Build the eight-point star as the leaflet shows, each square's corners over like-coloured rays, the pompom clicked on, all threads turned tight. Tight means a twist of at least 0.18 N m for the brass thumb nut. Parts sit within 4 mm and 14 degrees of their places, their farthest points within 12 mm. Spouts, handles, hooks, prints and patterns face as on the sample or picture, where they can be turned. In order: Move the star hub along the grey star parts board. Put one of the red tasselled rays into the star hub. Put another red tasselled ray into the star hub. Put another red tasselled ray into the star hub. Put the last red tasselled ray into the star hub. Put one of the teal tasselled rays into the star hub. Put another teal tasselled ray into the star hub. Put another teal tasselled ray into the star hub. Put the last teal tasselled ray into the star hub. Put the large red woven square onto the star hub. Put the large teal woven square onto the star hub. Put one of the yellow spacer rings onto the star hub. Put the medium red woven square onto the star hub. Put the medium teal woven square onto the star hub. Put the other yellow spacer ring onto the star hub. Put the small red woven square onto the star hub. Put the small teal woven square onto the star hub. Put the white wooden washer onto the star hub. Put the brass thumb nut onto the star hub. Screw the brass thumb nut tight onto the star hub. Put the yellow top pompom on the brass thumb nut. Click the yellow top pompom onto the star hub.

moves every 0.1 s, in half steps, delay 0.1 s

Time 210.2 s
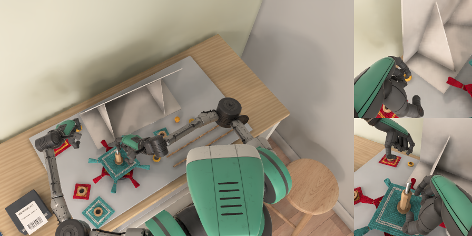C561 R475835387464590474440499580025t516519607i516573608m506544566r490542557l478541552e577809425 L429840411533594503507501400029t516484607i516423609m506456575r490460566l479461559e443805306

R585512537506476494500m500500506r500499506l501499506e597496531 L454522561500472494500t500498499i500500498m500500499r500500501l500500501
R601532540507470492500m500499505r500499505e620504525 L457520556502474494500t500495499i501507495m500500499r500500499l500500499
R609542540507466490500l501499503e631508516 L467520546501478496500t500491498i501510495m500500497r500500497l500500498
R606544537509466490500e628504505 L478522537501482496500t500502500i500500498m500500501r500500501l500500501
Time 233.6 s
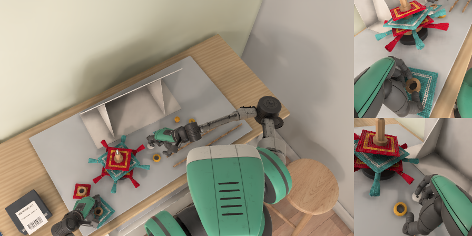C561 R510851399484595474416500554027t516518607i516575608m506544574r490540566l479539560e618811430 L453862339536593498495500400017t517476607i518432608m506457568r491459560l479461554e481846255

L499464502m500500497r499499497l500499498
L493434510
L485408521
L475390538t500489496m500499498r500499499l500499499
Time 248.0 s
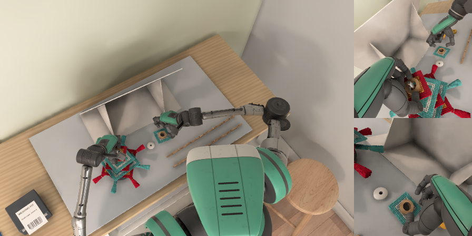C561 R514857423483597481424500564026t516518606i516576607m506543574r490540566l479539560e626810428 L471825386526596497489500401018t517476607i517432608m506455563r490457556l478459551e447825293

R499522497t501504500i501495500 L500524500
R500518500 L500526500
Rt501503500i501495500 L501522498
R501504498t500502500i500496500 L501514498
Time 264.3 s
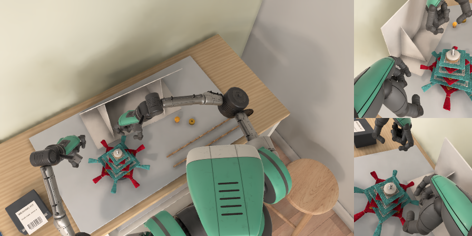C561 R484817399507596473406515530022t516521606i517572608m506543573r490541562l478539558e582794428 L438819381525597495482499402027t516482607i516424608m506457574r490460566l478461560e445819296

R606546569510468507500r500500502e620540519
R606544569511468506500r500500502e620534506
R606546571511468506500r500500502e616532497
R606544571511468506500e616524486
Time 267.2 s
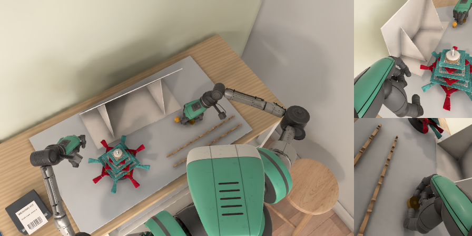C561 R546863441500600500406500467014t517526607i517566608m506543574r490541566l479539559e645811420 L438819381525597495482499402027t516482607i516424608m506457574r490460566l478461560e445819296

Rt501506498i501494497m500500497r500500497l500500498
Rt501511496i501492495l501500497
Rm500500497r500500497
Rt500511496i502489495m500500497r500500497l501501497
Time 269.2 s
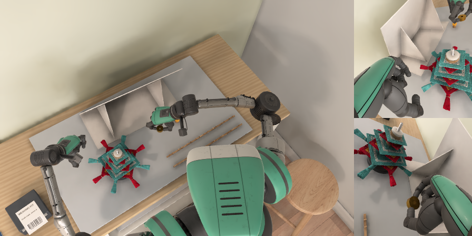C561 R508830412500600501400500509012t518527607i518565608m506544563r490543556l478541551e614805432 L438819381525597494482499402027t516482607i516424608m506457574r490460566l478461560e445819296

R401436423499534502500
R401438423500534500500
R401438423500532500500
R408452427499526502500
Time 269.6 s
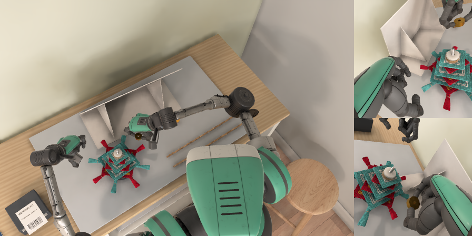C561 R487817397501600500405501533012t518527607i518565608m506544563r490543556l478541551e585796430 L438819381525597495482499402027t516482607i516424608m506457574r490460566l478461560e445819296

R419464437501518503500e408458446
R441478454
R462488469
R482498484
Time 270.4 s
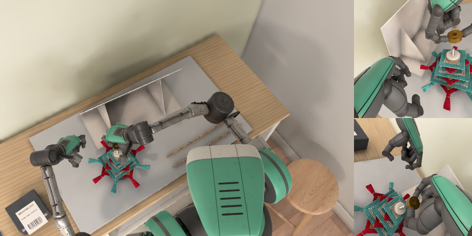C561 R470810384500600500409500542012t518527607i518565608m506544563r490543556l478541551e563787417 L438819381525597495482499402027t516482607i516424608m506457574r490460566l478461560e445819296

hold
R500512500
R500524500
R502532501
R502530501
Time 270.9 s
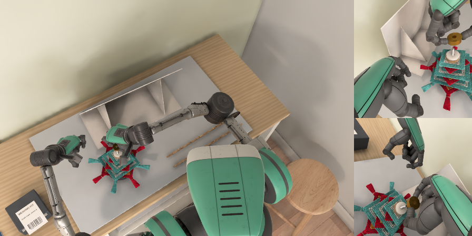C561 R470812384500600500409500542012t518527607i518565608m506544563r490543556l478541551e563788418 L438819381525597495482499402027t516482607i516424608m506457574r490460566l478461560e445819295

R500524500
R500518500
R500512500
R502510501t499510496i502487493
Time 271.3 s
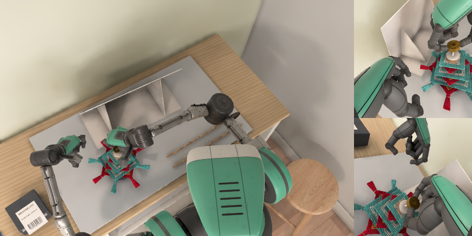C561 R470818384500600500409500542012t518527607i518565608m506544563r490543556l478541551e563791418 L438819381525597495482499402027t516482607i516424608m506457574r490460566l478461560e445819295

hold
R501502498t499508497i502489494m500501499
R501500498t499504499i502492496
Rt499503499i502493496
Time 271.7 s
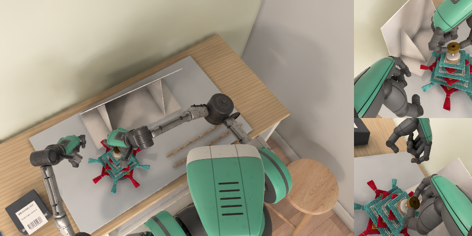C561 R471819385500600500409500542012t518527607i517565608m506545563r490543556l478541551e564792419 L438819381525597495482499402027t516482607i516424608m506457574r490460566l478461560e445819295

R501500498
R501510498i501493496r500501500
R501520496
R503522497t500504498i501492496
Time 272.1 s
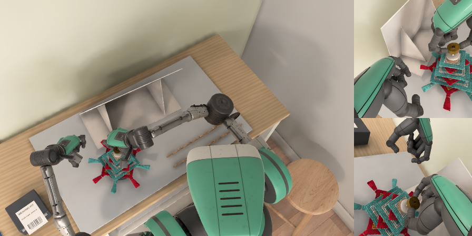C561 R470820384500600500409500542013t517527607i518565608m506545562r490543556l478541551e563792419 L438819381525597495482499402027t516482607i516424608m506457574r490460566l478461560e445819296

R503516499
R501508498t500505498i502491495
Rt500506498i502490495
R501500496t500507498i502489495
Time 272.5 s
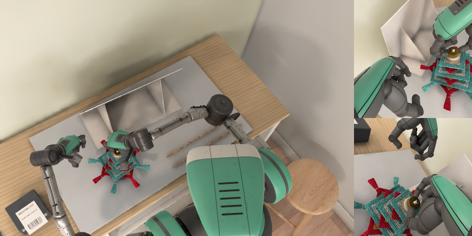C561 R471824385500600500409500542013t517527606i518566608m506545562r490543556l478541551e564794419 L438819381525597495482499402027t516482607i516424608m506457574r490460566l478461560e445819296

Rt500508497i502488494
Rt500507498i501490496 L500500500t501497500i501503500
R501498496t500502499i500497499 L499506502501500496500t500498499i500503499
R501496496t500499500i500501500 L500516506500498492500t501494499i501506498m500500498r500500498l501500498
Rt500498500 L500532515499496483500t500501500i500501500m500499500r499500500l501500500
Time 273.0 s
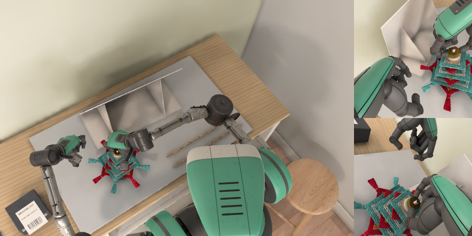C561 R471824384500600500409500542013t517528607i517566608m506545562r490543556l478541551e564794419 L438820381527596495482500402023t516480606i516427607m506457574r490460566l478461560e445819296

R501496498t500497500i500502500 L499548523498494474500t500497499i500504499m500500499r500500499l500500499
R500488500t500497500i500502500 L499566531496492465500t500501501i500499501m500500501r500500501l500500501
R500478500t500495500i500506499m500499502r500499501l500499501e500482500 L500578534495492463500t500499500i500502500
R500462500t500497500i499505499m500498506r500500503l500499504 L499574529497492470500t500501501i499498501
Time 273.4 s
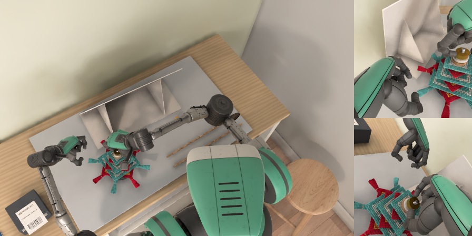C561 R471822384500600500409500542018t517524607i518569608m506545562r490543556l478541551e564794419 L439831386546589494487500401020t516478606i517429607m506456574r490460565l479461559e447824298

R500452500i499503500m500498507r500499504l500499503 L500562519498494480500i500498500
R499454497i499500500m500499507r500499503l501499506 L500542508499498491500t500501500
R501468496m500500506r500497504l501499504 L501526503499500496500
R501484498r500498504l501499504 L500512500
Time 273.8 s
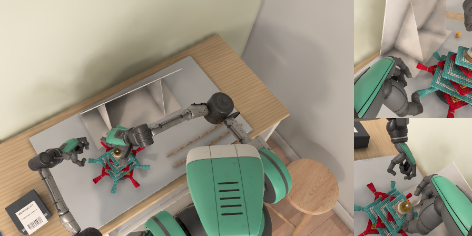C561 R470815384500600500409500542021t517522607i517573608m506543570r490542560l478540555e563789418 L439841390557582494490500401022t516478607i517428607m506456574r490460566l479461560e449829302

Rr500498503l500500502
Rm500500501r500500502
Rr500500502
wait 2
Re503484499
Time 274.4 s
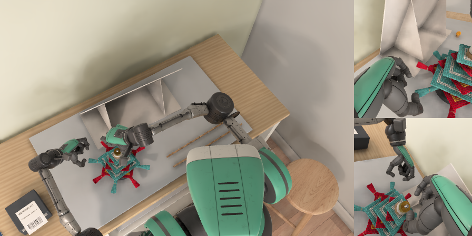C561 R470813384500600500409500542021t517521607i517572608m506543574r490540565l478539559e563788418 L439843390557582494490500401022t516479606i517427607m506456574r490460566l479461560e450830302

R500498500e508466500
Re513452500
Re513452498
hold
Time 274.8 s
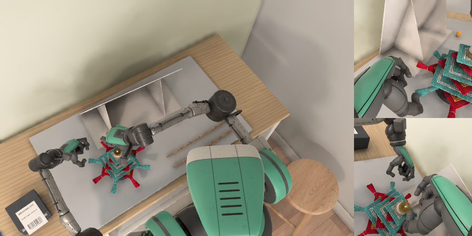C561 R470813384500600500409500542021t517521607i517572608m506543574r490540565l478539559e564783418 L439843390557582494490500401022t516479606i517427607m506456574r490460566l479461560e450830302

hold
hold
hold
hold
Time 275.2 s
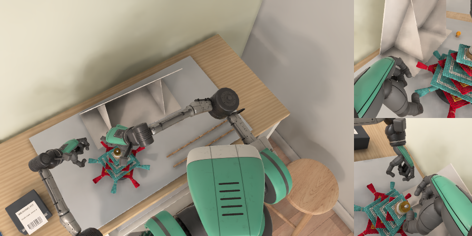C561 R470813384500600500409500542021t517521607i517572608m506543574r490540565l478539559e565779417 L439843390557582494490500401022t516479606i517427607m506456574r490460566l479461560e450830302

hold
Rt500499502i499502504
Rt501492511i498511513
Rt500480517i498523516
Rt501471513i500525511
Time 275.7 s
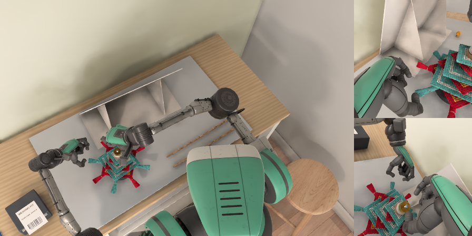C561 R470813384500600500409500542026t517519611i515577614m506543574r490540565l478539559e565779417 L439843390557582494490500401022t516479606i517427607m506456574r490460566l479461560e450829302

Rt499475505i501519503
Rt498486500i501509499
hold
hold
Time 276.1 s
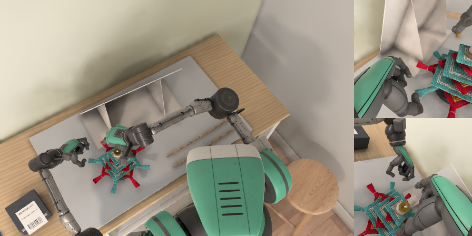C561 R470813384500600500409500542070t516489623i515604624m506543574r490540565l478539559e565779417 L439843390557582494490500401022t516479606i517427607m506456574r490460566l479461560e450829302

hold
hold
R500498500500490500500t500506501i500498500
R500500500500478500500t500512501i500493501
R501502503500458500500t500516501i500488501
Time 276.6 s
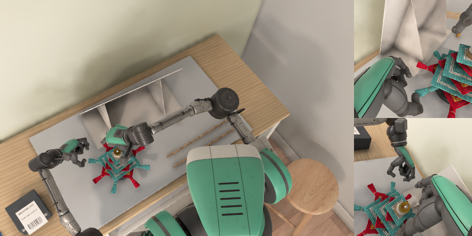C561 R470813384500600500408500538067t515492624i515603624m506543574r490540565l478539559e565779418 L439843390557582494490500401022t516479606i517427607m506456574r490460566l479461560e450829302

R501502503500442500500t500513500i500486501
R501502504500432500500t500513500i500486500
R501502503498430499500t500514500i500487500
R501502503498430499500t500509500i500487500e502528507
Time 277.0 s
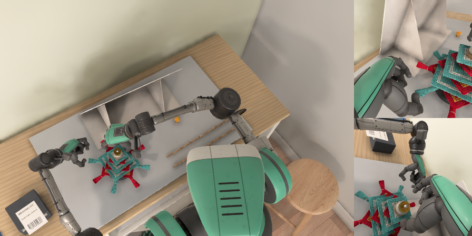C561 R470813384500600501400500505043t516507624i515588625m506543574r490540565l478539559e568785421 L439843390557582494490500401022t516479606i517427607m506456574r490460566l479461560e450830302

R500502500500430500500i500493500
R500502500500430500500t500502500i500495500
R500502500500430500500t500502500i500496500
R502502501500430500500t500503500i500497500
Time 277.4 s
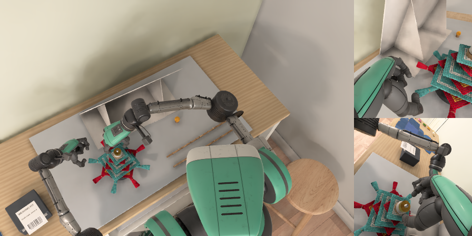C561 R470813384500600500412500452028t515517624i515576625m506543574r490540565l478539559e567791421 L439843390557582494490500401022t516479606i517427607m506456574r490460566l479461560e450830302

R501502498500430500500t500501500i500499500
R501504498501430498500t500508499i501492499m500500499r500501499l501500499e456500465
R501504498501432498500t500501500i500499500m500500501r500500501l501500500e459480462
R501500498500446500500t500508499i500492499m500500499r500500499l500500499e470468470
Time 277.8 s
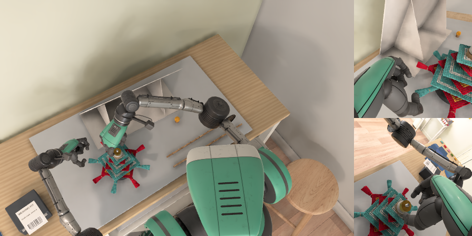C561 R470814384500600500445500416020t515522624i516570625m506543573r490540565l479539559e560794416 L439843390557582494490500401022t516479606i517427607m506456574r490460566l479461560e450830302

R501498498500464500500t499498501i499504501m500500501r500500501l500500501
R502500501500482500500e491484489
hold
hold
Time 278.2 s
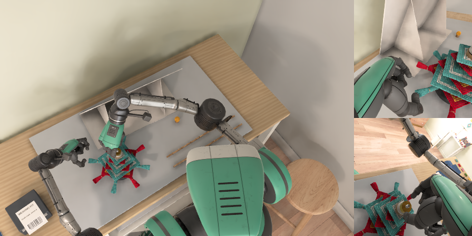C561 R470814384500600500466500406022t515521625i515573626m506543574r490540566l479539560e555789411 L439843390557582494490500401022t516479606i517427607m506456574r490460566l479461560e450830302

hold
R498510499 L507510498
R498520499t500505500i500495500e503504503 L513522498
R498526499t500507500i500493500e505502504 L518536497
R498522499502500501500t500507500i500493500e505500504 L517544499499498502500t501497500i500503500
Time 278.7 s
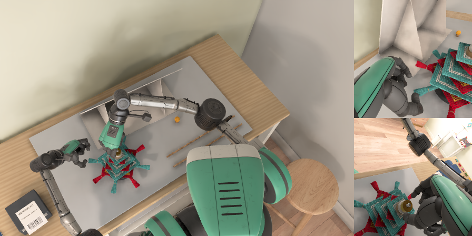C561 R470816384500600500466500406021t515521625i515572626m506543574r490540566l479539560e555789411 L440845390557582494490500401022t516479606i517427607m506456574r490460566l479461560e450831301

R499516497t500506500i500493500e501502503 L513542500t501495500i500505500
Rt500501500i500493500 L506534500
Rt500502499i500497499 L501516498i500505500
Rt501510497i501491497m500500499r500500499l500500499 L501506498t499503500i500505500
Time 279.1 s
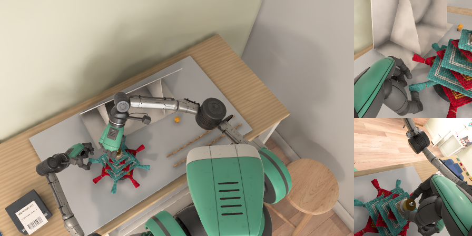C561 R470820384500600500466500406013t515526625i515565626m506543574r490540566l479539560e555789412 L443853390557582494490500400016t517475606i517431607m506456574r490460566l479461560e452834298

Rt502518495i503484495m500500497r500500497l500500497
Rt502523493i503480493l501500497 Li501505500
Rm500500497r500500497 Li501505500
Ri503480493m500500497r500500497l501501498 Li500505500
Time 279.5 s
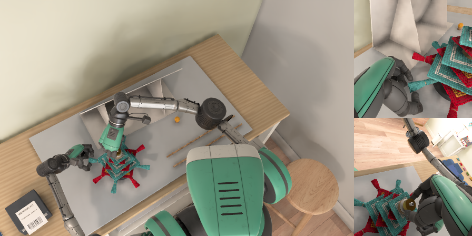C561 R470820384500600501466501406011t515528624i515564626m506543572r490540564l479539557e555789412 L443854389557582495490500400016t516477606i518436608m506456574r490460566l479461560e452834298

Rm500500497r500500497l500500498 Li500505500
Rm500500497r500500497l500500498 Li500505500
Rm500500497r500500497l500500498 L500500500i500505500
Li500505500
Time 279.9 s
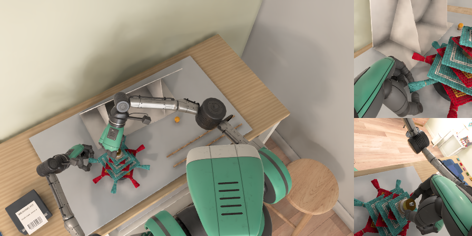C561 R470820384500600500466500406011t514528624i515564626m507543569r490540561l479540555e555789412 L443854389557582495490500400014t516478606i518442608m506456574r490460566l479461560e452834298

Rt503522493m500500497r500501498l500501498 Li501505500
Lt501498500i501502499
R500498500500508500500t503523493i504478492m500500497r499501498l500501498 Lt501493498i501505496m500500498r500500498l500500498
R499498502500550500500t503524492m500501498r499501499e542484534 Lt501489497i502508493m500500497r500500497
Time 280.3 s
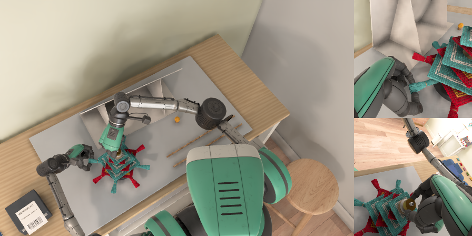C561 R470820384500600500466500406011t514528624i515564626m507544565r491541558l479541553e555789412 L443854390557582495490500400011t516478606i519446609m506456574r490460566l479461560e452834298

R499498502499594502500i504477491l500501499 Lt501489496i502510493m500500497r500500497l501500497
R501498503501614503500m500501499r500502499e581454550 L502498501t500490496i501514492m500500497r500500497
R501498503499612502500e565434527 Li500516491m500500497r500500497l501499497
R499496502499608502500 Lm500500497r500500497
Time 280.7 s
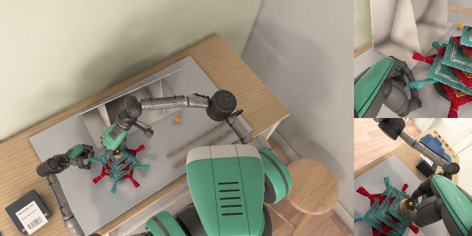C561 R470820384501600501423501436011t515528624i515563625m507545563r490542556l478542551e567784420 L443854390557582495491500400005t517470607i519443609m506456570r490460562l479461557e452834298

R500496500499606502500 Lm500500497r500500497l500500498
R501494498501606503500 Lm500500497r500499497l500500498
R499494497499610502500e483418447
R499494497499614502500 Lm500500497r500499498l500499498
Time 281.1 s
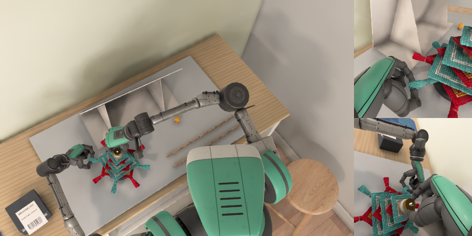C561 R470820384501600500400501505011t515528625i515563625m507545563r490543556l478542551e572768418 L443854390557582495491500400005t517469607i520443610m506456566r490460559l479460554e452834298

R499492497501620503500
R499492497501612503500t503518495i503484495e434490435
R499494497501572503500t501505499i501495499e451516468 Lt501494495m500499499r499499499l500499499
R500496500500530500500t501499500i500501500
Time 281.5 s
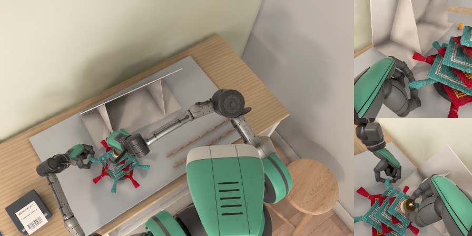C561 R470820385500600500433500574011t513527624i515563625m507545563r490543556l478542551e563758405 L443854390557582495491500400005t517469607i520443610m506456564r490459557l478459552e452834298

Rt501499500
Rt502500500i499503500 Lr500498499
Rt501499500i499503500
R501500498t502496500i500507500m500500502r500499502l500499501
